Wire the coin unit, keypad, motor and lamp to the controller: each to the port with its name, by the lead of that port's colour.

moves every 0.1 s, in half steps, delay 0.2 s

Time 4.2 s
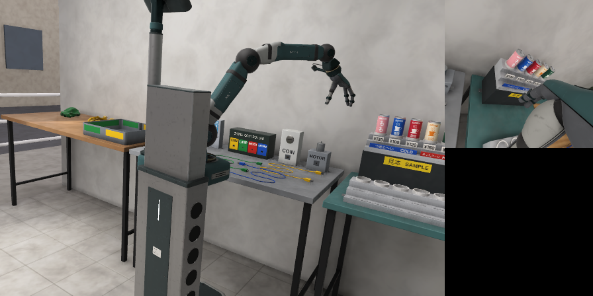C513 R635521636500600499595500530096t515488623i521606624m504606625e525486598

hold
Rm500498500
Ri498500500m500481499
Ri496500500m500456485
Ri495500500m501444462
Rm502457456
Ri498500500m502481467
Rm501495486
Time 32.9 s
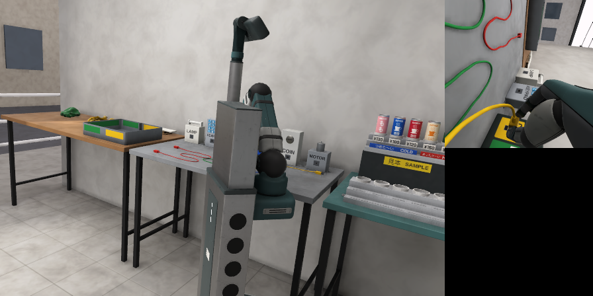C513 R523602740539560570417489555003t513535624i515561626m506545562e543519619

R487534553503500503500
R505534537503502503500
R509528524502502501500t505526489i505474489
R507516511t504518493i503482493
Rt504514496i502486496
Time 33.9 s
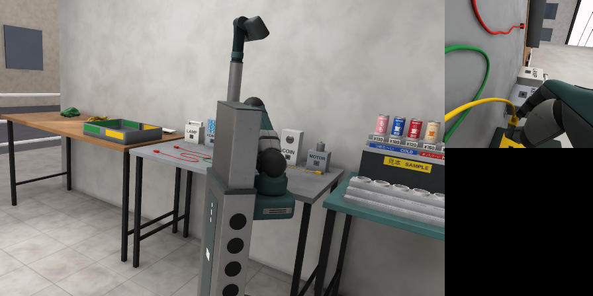C513 R515610757537559572417485554004t516534625i515561626m506545562e539535632

R521502520496496482500
R525502525495494477500
R523502525494494479500
R518502521496496486500
R513500517t501514495i503485495
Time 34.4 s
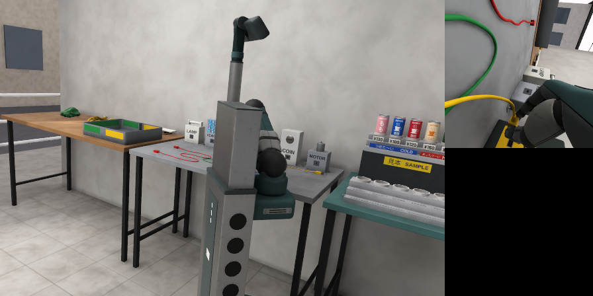C513 R519610761541556572414497552004t516534625i515561626m506545562e540537633

R506500508501500498500
hold
hold
R502498501503502503500
R503498503505502504500
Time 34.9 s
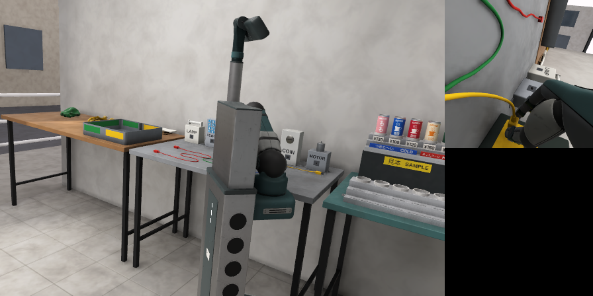C513 R522610764543555571414502551004t515534624i516561626m506545562e540541635

R503500505
R504500508
R505500510
R506500508
R503500505500500500500
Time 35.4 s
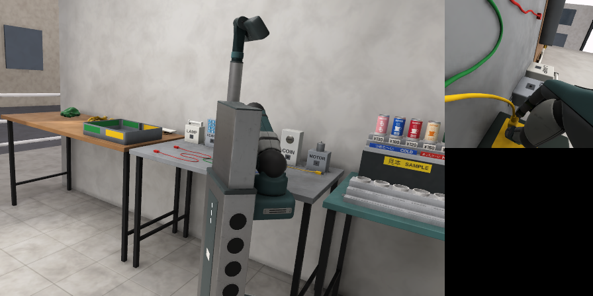C513 R522610766543554572414499552004t515534624i516561626m506545562e541541636

Rt502517494i502483493
Rt502520493i502480492
Rt502523491i503477491
R503500503t503529488i505472488
R510498509501502498500t504533484i507468484
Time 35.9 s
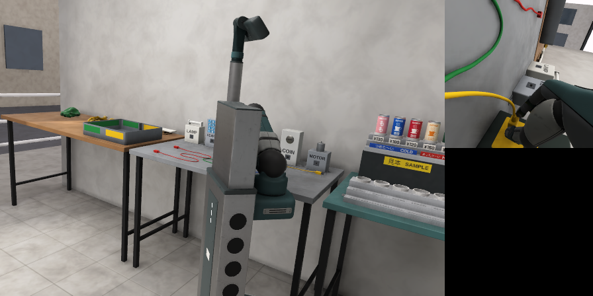C513 R523610766543554572415499552004t516534624i515561626m506545562e541542636

R517498518i507467484
R520500521
R523500520t503532485i507466483
R522500518500502500500
R519500513502502501500
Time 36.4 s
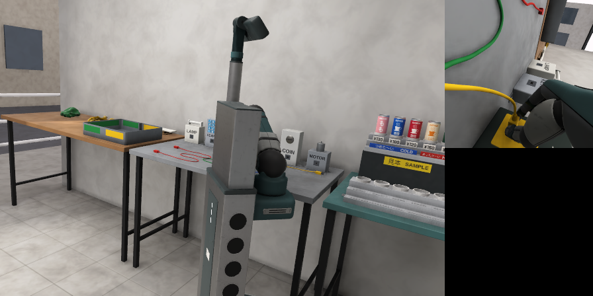C513 R524610768544554572415500552003t517535624i515561626m506545562e541544637

hold
R517500512
hold
R514500509
R509500505
R502500501
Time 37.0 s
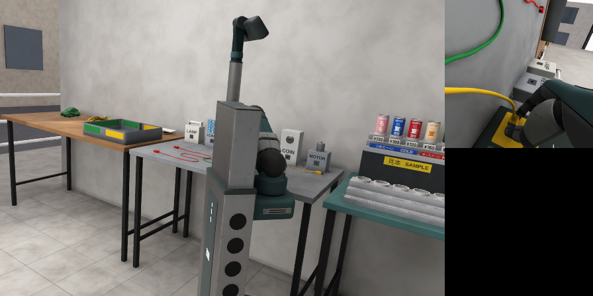C513 R525610769545554572415500553003t517535624i516561626m506545562e541545638

R497498497500500500500
R495498496500500500500
hold
R497498497
R497498497500500500500
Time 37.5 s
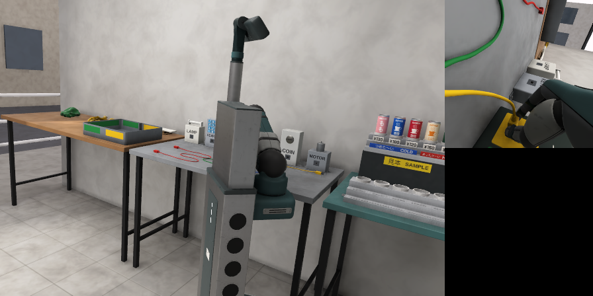C513 R524610768544554572415500552003t516535624i515561626m506545562e541544637

Rt503531486i506468484
Rt501516495i503484495
R501498498t500499500i500501500
R499494496t500498500i499502500
R496486488499500502500t500496500i499504500
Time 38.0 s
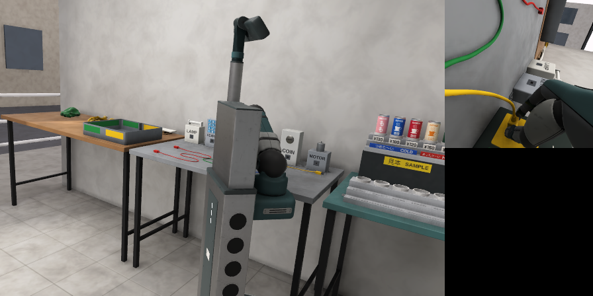C513 R524610768544554572415500552004t516534624i516561626m506545562e541544637

R488470473t500489499i500510499m500499503
R478456457499498502500t499491499i500507499m500500504
R472438444498498506500t499490500i500509500m500497505
R475418435494500511500t499483500i500517500m500499507
R485398432489504515500t500473501i500527500m500499507
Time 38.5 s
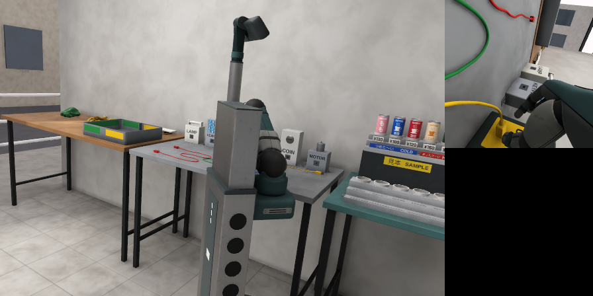C513 R520603762542555572414499551019t516524624i515570625m506545565e540537633

R494384435485508518500t500473500i500527499m500501506
R499376439483510520500
R499374439483512520500t500492499
R499372439483512520500
R499374439483512520500
